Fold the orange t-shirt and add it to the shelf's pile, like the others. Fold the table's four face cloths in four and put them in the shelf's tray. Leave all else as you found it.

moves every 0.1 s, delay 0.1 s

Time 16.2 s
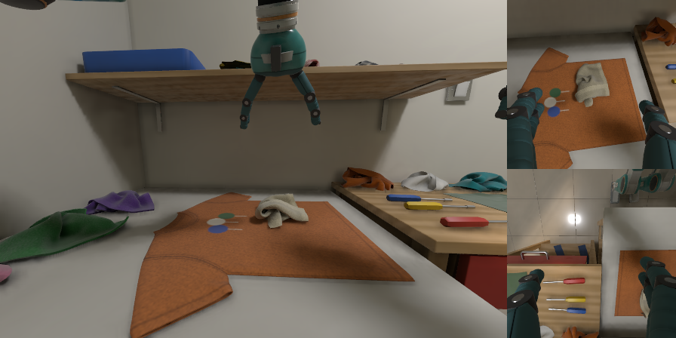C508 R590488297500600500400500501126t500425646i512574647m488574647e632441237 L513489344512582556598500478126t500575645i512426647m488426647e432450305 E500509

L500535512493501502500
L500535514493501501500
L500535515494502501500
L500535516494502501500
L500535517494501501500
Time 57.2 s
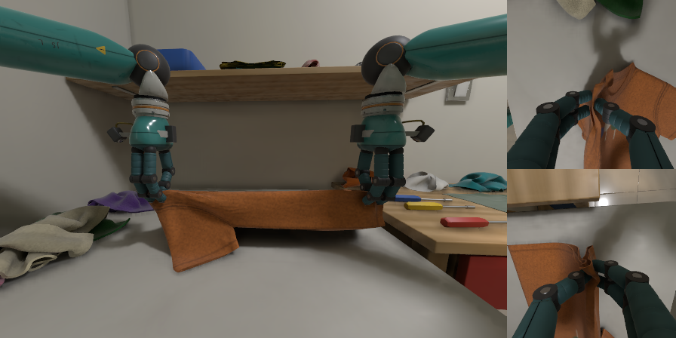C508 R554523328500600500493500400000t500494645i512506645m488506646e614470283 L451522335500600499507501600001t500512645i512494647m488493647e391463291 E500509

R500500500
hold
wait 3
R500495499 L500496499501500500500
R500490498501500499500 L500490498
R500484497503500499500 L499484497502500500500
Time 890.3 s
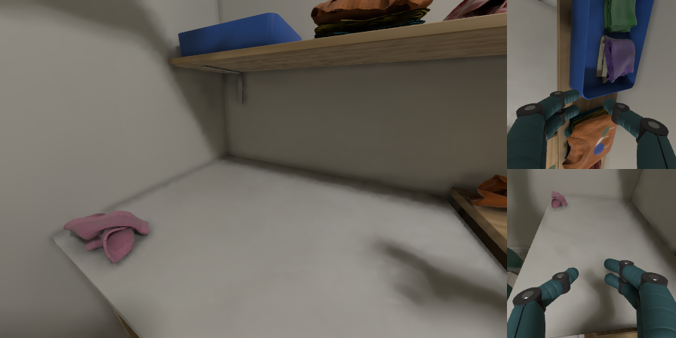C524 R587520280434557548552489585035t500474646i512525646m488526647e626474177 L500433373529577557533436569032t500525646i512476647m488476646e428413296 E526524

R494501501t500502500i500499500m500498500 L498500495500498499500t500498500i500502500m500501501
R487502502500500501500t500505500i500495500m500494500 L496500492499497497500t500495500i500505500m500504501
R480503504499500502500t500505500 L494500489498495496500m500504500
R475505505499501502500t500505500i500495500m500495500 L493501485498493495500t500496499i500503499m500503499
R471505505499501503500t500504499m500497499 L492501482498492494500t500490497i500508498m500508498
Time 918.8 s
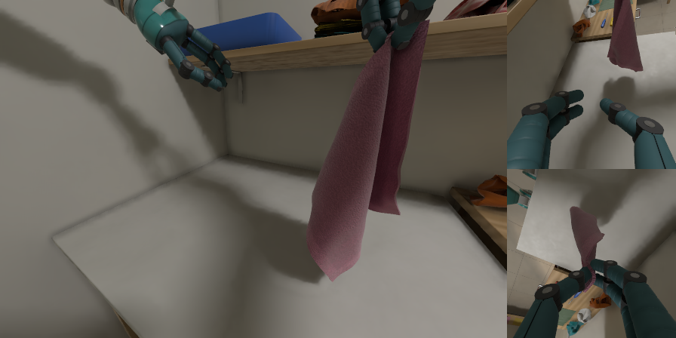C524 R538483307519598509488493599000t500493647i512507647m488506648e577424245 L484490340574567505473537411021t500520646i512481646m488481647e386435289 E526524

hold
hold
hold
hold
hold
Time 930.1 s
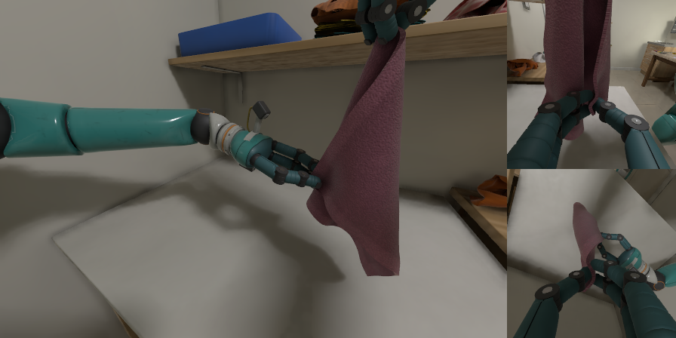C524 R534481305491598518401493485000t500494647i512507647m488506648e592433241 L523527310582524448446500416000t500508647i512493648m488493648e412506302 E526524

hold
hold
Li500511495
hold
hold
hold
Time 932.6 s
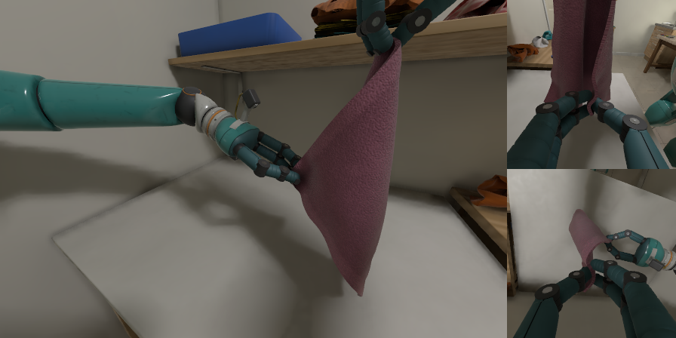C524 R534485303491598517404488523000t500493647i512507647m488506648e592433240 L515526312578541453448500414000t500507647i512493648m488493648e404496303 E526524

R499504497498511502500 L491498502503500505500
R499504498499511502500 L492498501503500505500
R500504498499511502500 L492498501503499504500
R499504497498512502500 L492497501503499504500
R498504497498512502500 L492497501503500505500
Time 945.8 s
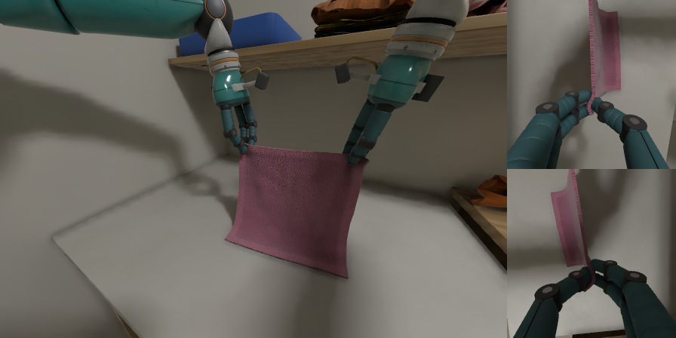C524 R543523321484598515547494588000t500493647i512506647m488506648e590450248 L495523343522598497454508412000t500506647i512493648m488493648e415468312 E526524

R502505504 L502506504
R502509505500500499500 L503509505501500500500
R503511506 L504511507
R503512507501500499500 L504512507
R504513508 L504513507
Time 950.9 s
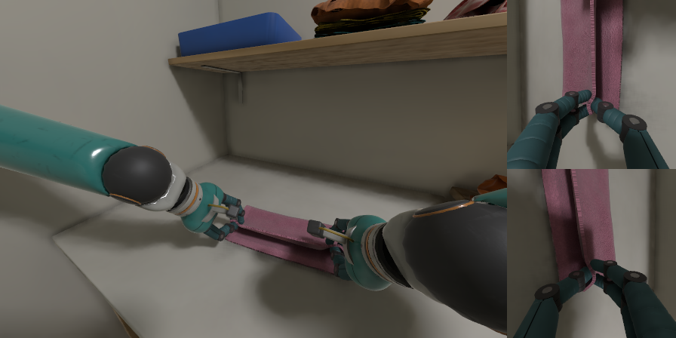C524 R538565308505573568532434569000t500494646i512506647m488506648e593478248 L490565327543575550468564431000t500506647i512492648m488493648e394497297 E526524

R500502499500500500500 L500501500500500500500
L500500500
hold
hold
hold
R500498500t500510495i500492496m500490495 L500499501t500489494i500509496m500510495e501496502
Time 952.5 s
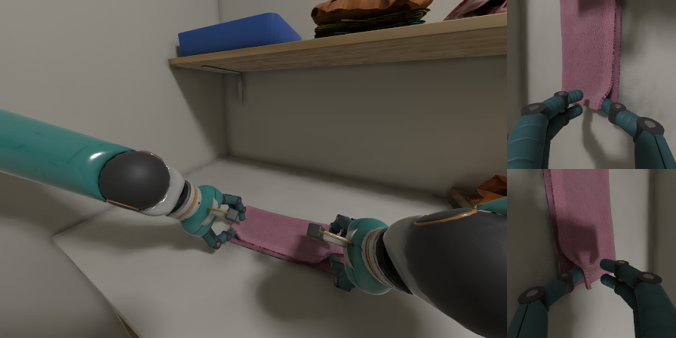C524 R538565307505573568531434568023t500479645i512519646m488520646e593478247 L489565327543575550468565431022t500520645i512481646m488480647e394496297 E526524

R498499487 L492499493
R498499484 L491498492
R498498486e502499499 L491497492
R498497489 L491497494499500500500
R498496494498496498500 L492496498496502498500
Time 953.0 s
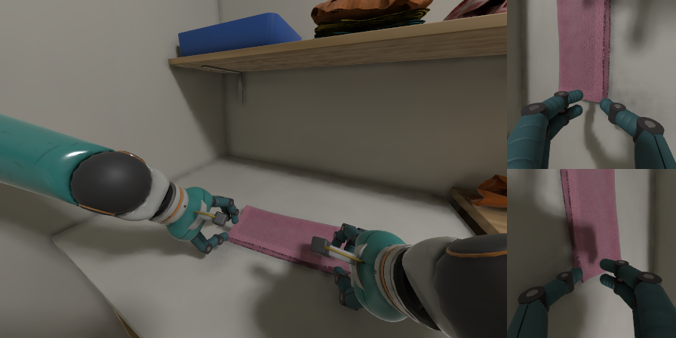C524 R537564300505573568531434568023t500479645i512519646m488519646e595479246 L485564323543575550468564430022t500520645i512481646m488480647e389494295 E526524

R499495498495493496500 L493495501493505496500
R499493501494491496500 L494493502491506496500
R498493502493490496500 L494493502490505496500
R498492502493490496500 L494491503490505495500
R498490502494490496500e493473506 L494489502490506495500
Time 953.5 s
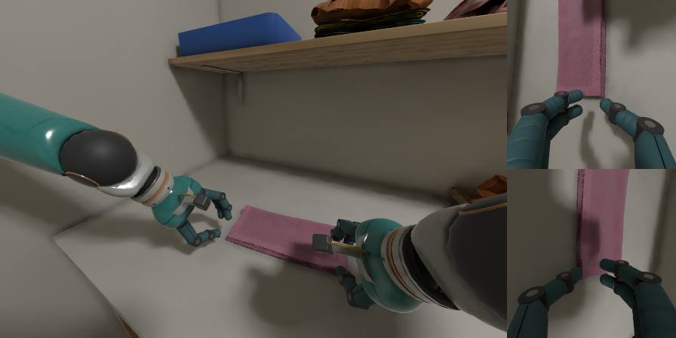C524 R536560299500580561514440579023t500479645i512519646m488519646e594468248 L482560323553578533466555424022t500520645i512481646m488480647e384481294 E526524

R497488502494490495500e491472506 L494488502490506495500
R495488503494490495500e490474505 L495488502491506495500
R495489503495492496500e490477504 L496488502492505496500e504470505
R495490503495494497500 L496490502493504497500
R496491502495494498500 L496490502493503497500
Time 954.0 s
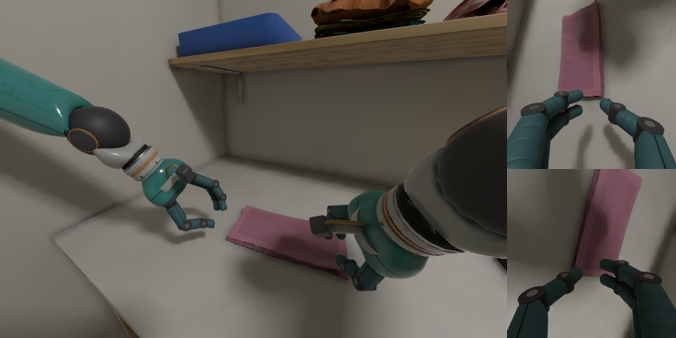C524 R534555300497585552496448585023t500479645i512519646m488519646e589455250 L479554324562577515462546420022t500520645i512481646m488480647e385466296 E526524

R495490503496493498500 L496490502493503497500
R494489504496493497500 L497489502494504496500
R494489504496493496500 L498488501493504496500
R492487504495493496500 L498487500492505496500
R491486504495493497500 L497485501492505496500
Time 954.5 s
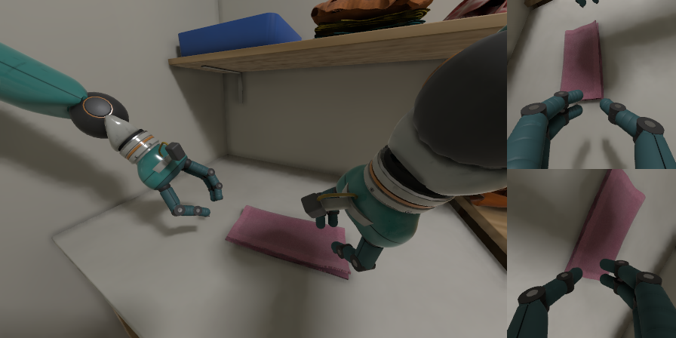C524 R530549302496590544481456588023t500479645i512519646m488519646e582445252 L477547325567574501459538417022t500520645i512481646m488480647e382464294 E526524

R493487504496493497500e483479502 L497486502493504496500
R494490503497494498500 L498489501495503497500
R496494502498497499500 L499494500497502498500
hold
L501500500
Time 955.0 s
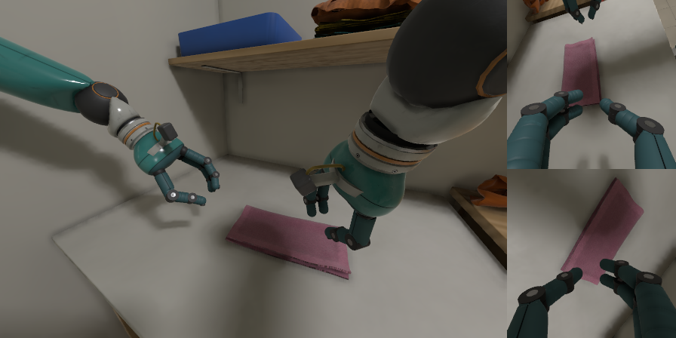C524 R528545303496592539473461588023t500479645i512519646m488519646e577438253 L476542325570570491457533416022t500520645i512481646m488480647e381465293 E526524

hold
Rt500496500i500504500m500504500
R499500502499498499500t500492500i500509500m500509500
R498500505498496499500t500492500
R497500508497494498500
R496501509496491497500
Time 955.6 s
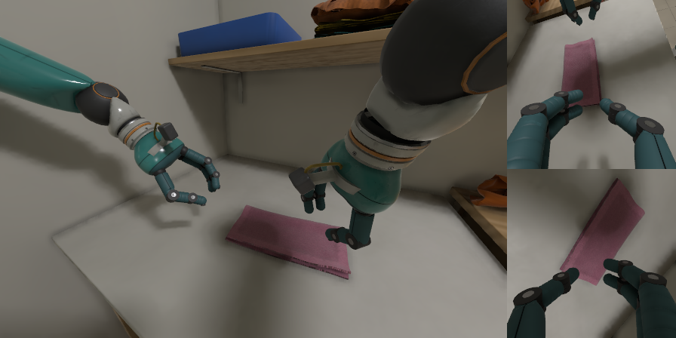C524 R527545304495593537469463588037t500472645i512527646m488526646e574437253 L476542325570570492457533416022t500520645i512481646m488480647e381465293 E526524

R495501510496490497500
R495501511495489497500
R495502511495489497500
R495503511495489497500
R496504510495489497500
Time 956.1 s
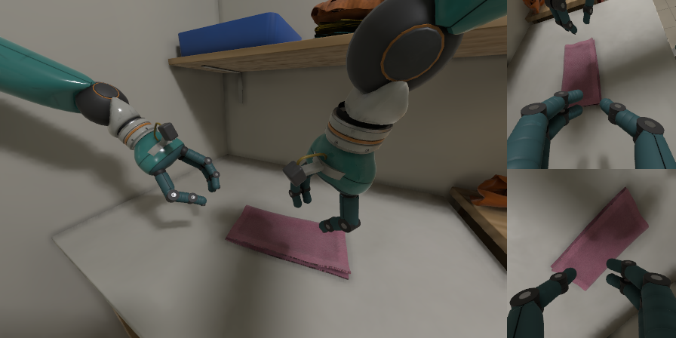C524 R525546310494596528450473582040t500471645i512528646m488528646e571441256 L476542325570570492457533416022t500520645i512481646m488480647e381465293 E526524

R495504510495488497500
R495505510495488496500
R496505509495489496500
R496506509495489497500
R496506509495489497500
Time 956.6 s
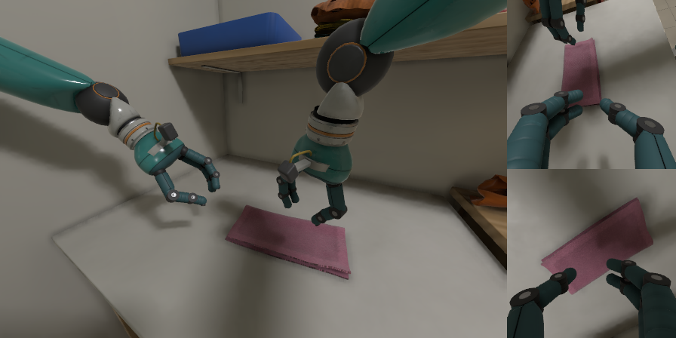C524 R522548315495598517432484571040t500471645i512528646m488528646e568451259 L476542325570570492457533416022t500520645i512481646m488480647e381465293 E526524

R495507509495489497500e486515506
R495507509496489497500
R496509508496489497500
R496510508496489497500
R496514508496489497500
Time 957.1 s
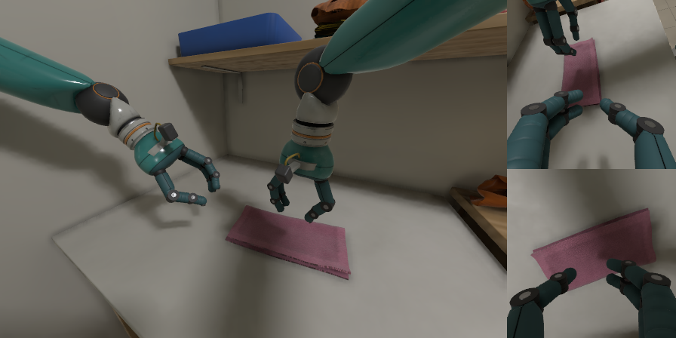C524 R519553319498600507418494556040t500471645i512528646m488528646e561460263 L476543325570570491457533416022t500520645i512481646m488480647e381465293 E526524

R497519507497490498500
R497523506497491499500
R497523506498491499500
R498520505498493498500
R499515503499495499500
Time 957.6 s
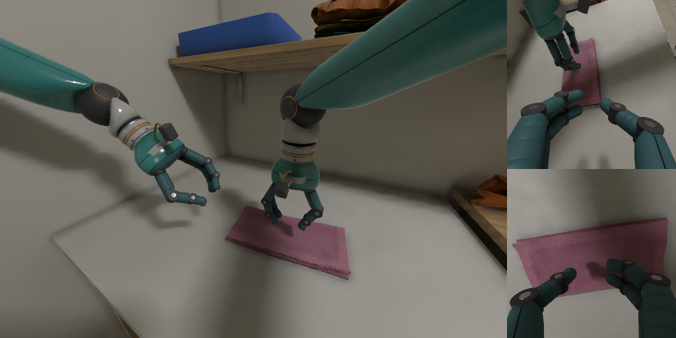C524 R517564323500600501409499540040t500471645i512528646m488528646e551475264 L476543325570571491457533416022t500520645i512481646m488480647e381465293 E526524

R499508502499497500500
R500503501500499500500
hold
hold
hold
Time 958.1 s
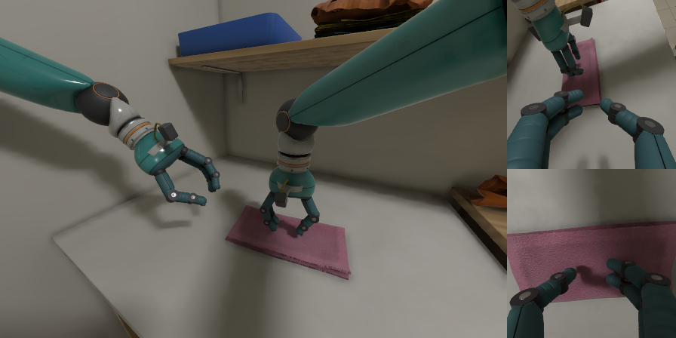C524 R517567324500600500407500537040t500471645i512528646m488528646e550477263 L476542325570570492457533416022t500520645i512481646m488480647e381465293 E526524

hold
R500502500
R500504500
R500505500
R500505500
R500505500
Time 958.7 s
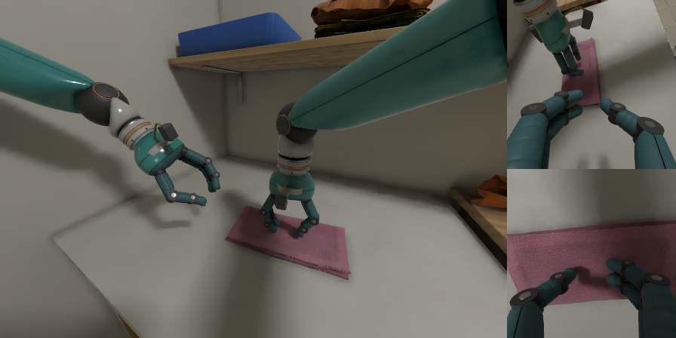C524 R517569324500600500407500537040t500471645i512528646m488528646e549479263 L476543325570570491457533416022t500520645i512481646m488480647e381465293 E526524

R500504500
R500503500
hold
hold
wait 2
R500502500
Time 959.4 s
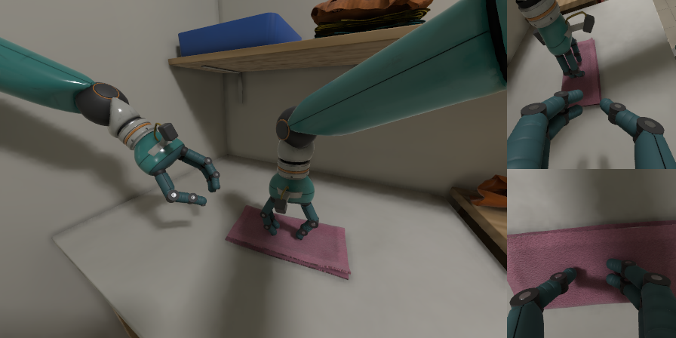C524 R517570324500600500407500537040t500471645i512528646m488528646e549480263 L476543325570570491457533416022t500520645i512481646m488480647e381465293 E526524

R500503500
R500503500
R500503500
R500503500
R500503500
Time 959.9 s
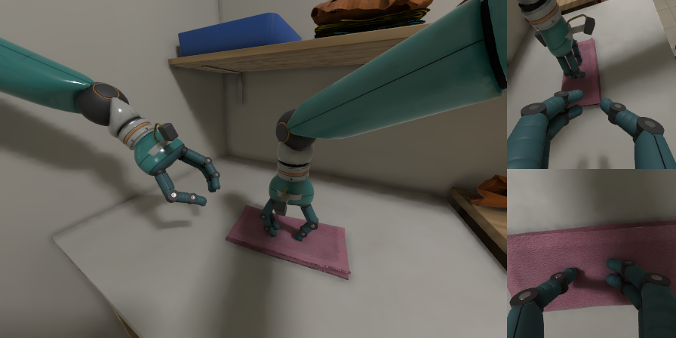C524 R517571324500600500407500537040t500471645i512528646m488527646e548481263 L476542325570570492457533416022t500520645i512481646m488480647e381465293 E526524

Rm500501501
hold
Ri500500501
hold
Rt500505500i500496500m500496500
Ri500495500m500495500
hold
Rt500505500i500495500m500495500
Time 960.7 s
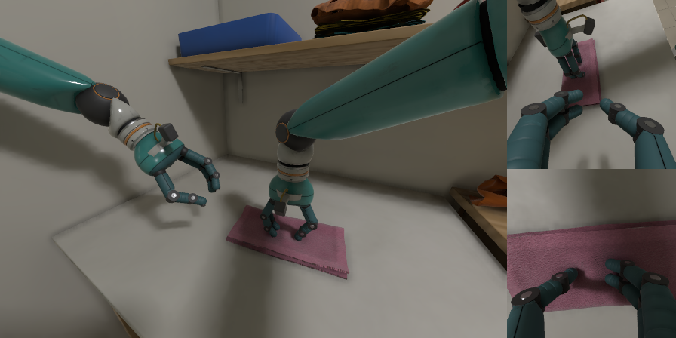C524 R517571324500600501407499537034t500474645i512525646m488524646e548481263 L476543325570570491457533416022t500520645i512481646m488480647e381465293 E526524

Ri500495500m500495500
Rt500504500
Rt500505500i500496500m500496500
Ri500496500m500496500
Rt500505500i500496500m500496500
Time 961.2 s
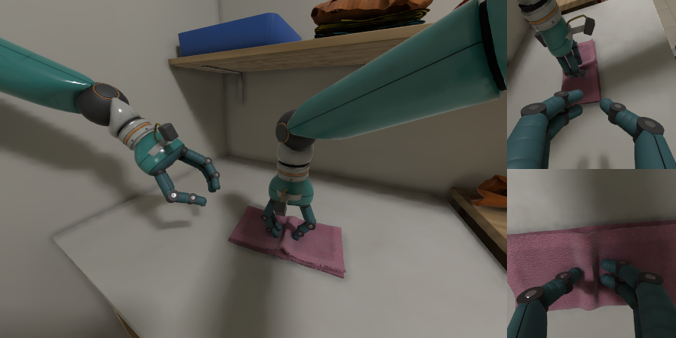C524 R517571324500600501407500537023t500479645i512520646m488519646e548481263 L476543325570570491457533416022t500520645i512481646m488480647e381465293 E526524

Rt500505500i500496500m500496500
Ri500496500m500496500
Rt500504500i500496500m500496500
Rt500505500i500496500m500496500
Ri500495500m500495500
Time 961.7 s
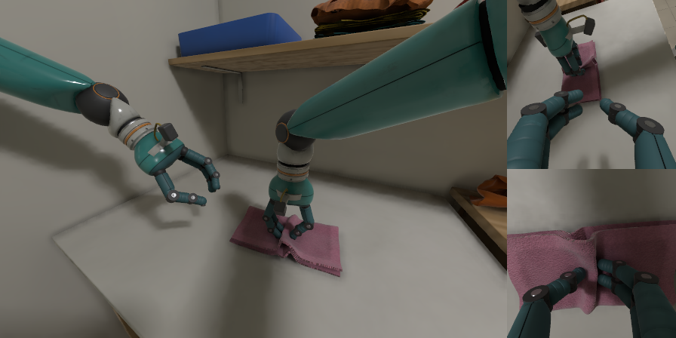C524 R517571324500600500407500537014t500484645i512516646m488515646e548481263 L476543325570570492457533416022t500520645i512481646m488480647e381465293 E526524

Rt500505500m500495500
Rt500506500i500495500m500495500
Rt500501500i500495500m500495500
Ri500494500m500494500
Ri500493499m500493499
R501502500t500501499i500493499m500493499
Ri500493499m500493499
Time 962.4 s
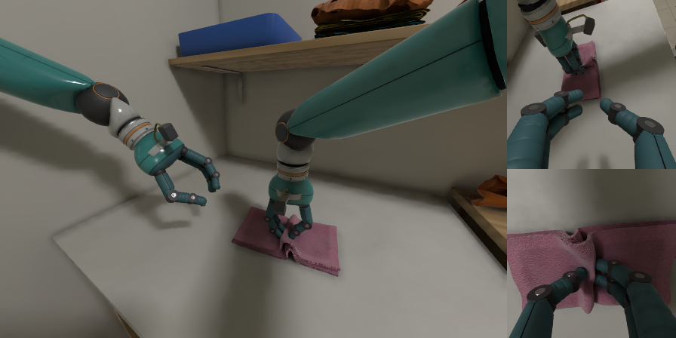C524 R517571324500600501407500537007t500485647i512510647m488509648e548481263 L476543325570570492457533416022t500520645i512481646m488480647e381465293 E526524

Ri500493499m500498499
Ri500493499
Ri500497499m500497499
Rt500506498i500495498m500494498
Rt500509496i500493496m500491497
Rt500510496i500492496
R501503499t500510496
hold
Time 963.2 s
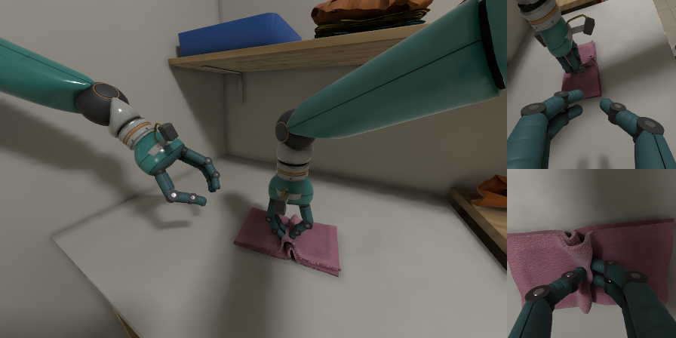C524 R517571324500600501407500537005t500485646i512507647m488507647e548481263 L476542325570570492457533416022t500520645i512481646m488480647e381465293 E526524

hold
hold
hold
hold
R501503500
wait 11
R501502499
hold
hold
R500498500
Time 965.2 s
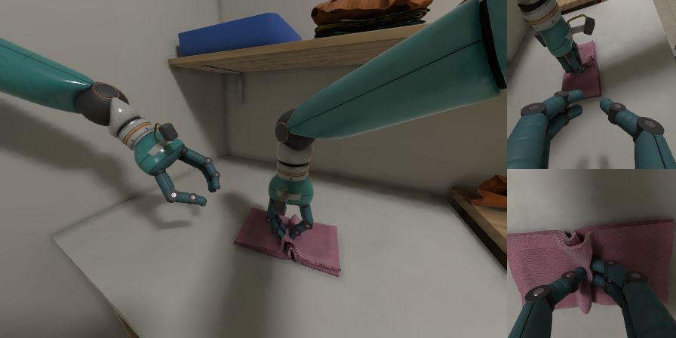C524 R517571324500600501407500537005t500485646i512507647m488507647e548481263 L476543325570570491457533416022t500520645i512481646m488480647e381465293 E526524

R501496500
R501492499
R500488499
R499485499499500500500
R499485499
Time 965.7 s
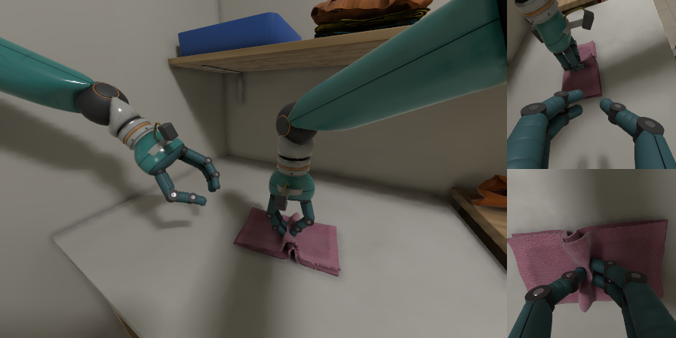C524 R517567323500600500407500537004t500485646i512506647m488506647e550477263 L476542325570570492457533416022t500520645i512481646m488480647e381465292 E526524

R500486499
R500486499
R500485500
R499486499
R499489499
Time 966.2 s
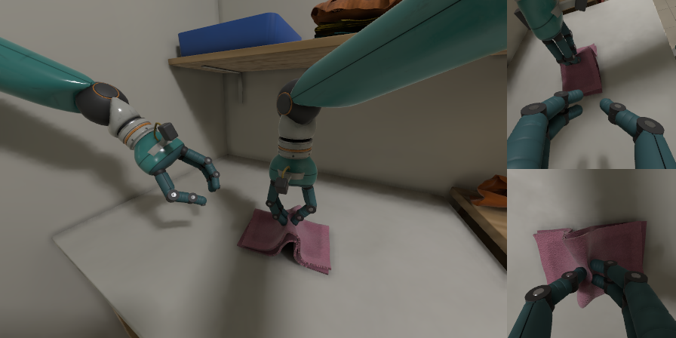C524 R517558323500600500407500537004t500485646i512506647m488506647e553471264 L476542325570570492457533416022t500520645i512481646m488480647e381465293 E526524

R500493500
R500497500
hold
hold
hold
R500496499 L500499500t500505500i500496500m500496500
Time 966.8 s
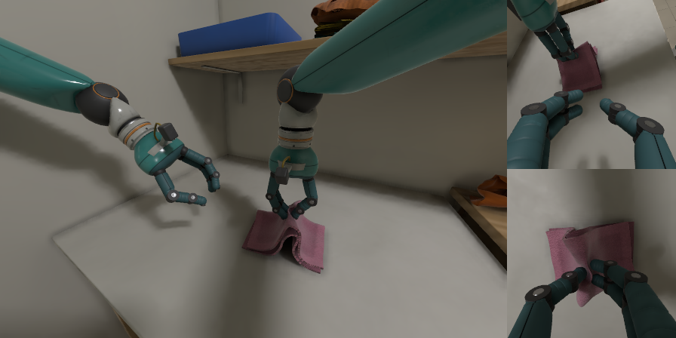C524 R517556323500600500407500537004t500485646i512506647m488506647e554470264 L476542325570570492457533416022t500520645i512481646m488480647e381465293 E526524

R500492499500501500500 L499498501499500499500t500513500i500487500m500487500
R500488500501502501500e503488500 L499496501497500498500t500521500i500479500m500479500
R499486499501503501500e504485500 L498496501496500498500t500525500i500475500m500475500
R500484499501503501500 L498495501496500498500
R499484499501503501500 L498495501497500498500
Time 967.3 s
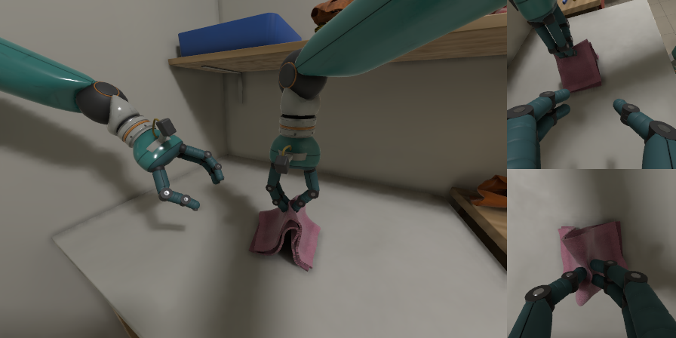C524 R517552322499600501409499541004t500485646i512506647m488506647e557466263 L476543325572568488457530415072t500545646i512456647m488456647e382468292 E526524

R500482499501503501500 L499494501497499498500
R499483499501503501500 L499495500496499498500
R499484499501503501500 L499496501496500497500
R499485499501503501500 L499496501496500497500
R500487499501504501500 L499495500496500498500
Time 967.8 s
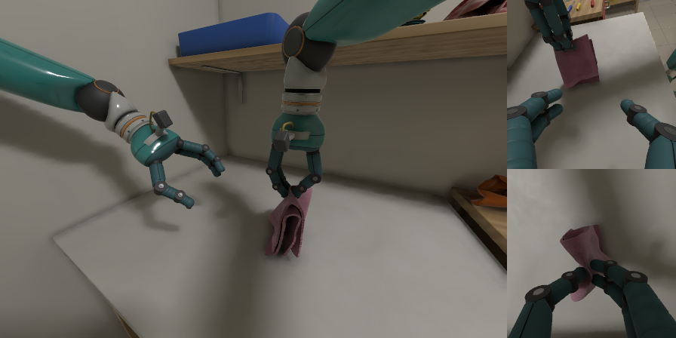C524 R516540322498600503411496546004t500485646i512506647m488506647e559457262 L475537326576564484460526412079t500549645i512453646m488452647e380466292 E526524

R500488498500506501500 L500495500496500498500
R500488499500509502500 L500496500497499498500
R500488499499511502500e501490498 L500496500497499498500
R500488499499511502500 L500496500498499498500
R500489499499511502500 L500496500498499497500
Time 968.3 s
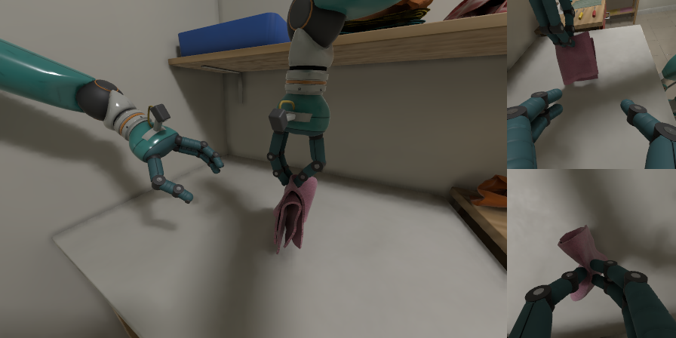C524 R516533322496600503420494560004t500485646i512506647m488506647e561451261 L475535326578560481462522410079t500549645i512453646m488452647e380467291 E526524

R500490498499512502500 L500496500498499497500
R501489498499512501500 L501496501498499498500e498506498
R501489498499512501500 L501496500497500498500e498507498
R501489498499512502500 L501496499497500498500e499506499
R502489498498512502500 L501496500498499498500e499504499
